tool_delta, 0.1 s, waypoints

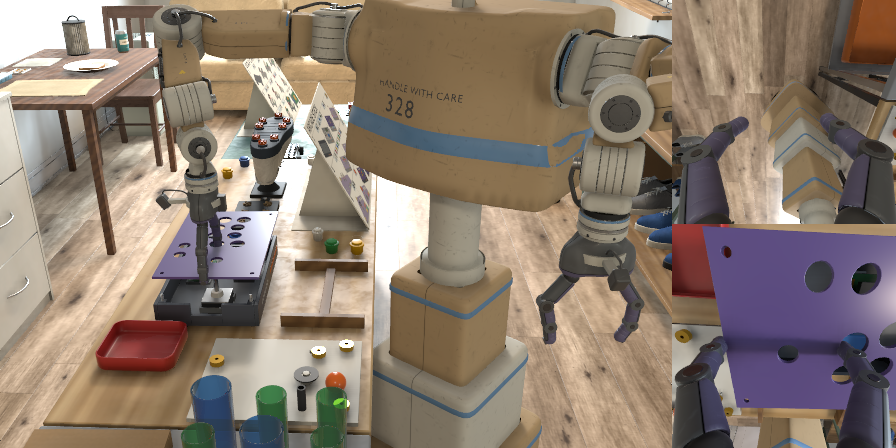R -252 632 1194, 2 100 0, 5 0 100, 116, tips 0 -68 147, 0 64 148. L 322 536 785, 0 100 0, -100 0 -2, 78, tips 0 48 146, 0 -47 147. Base. Camera 749, -1 43 90, 100 2 0

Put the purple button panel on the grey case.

R506502525500502504485t500537503i500441494 L500500500500500502501t500500500i500499500 B500500501
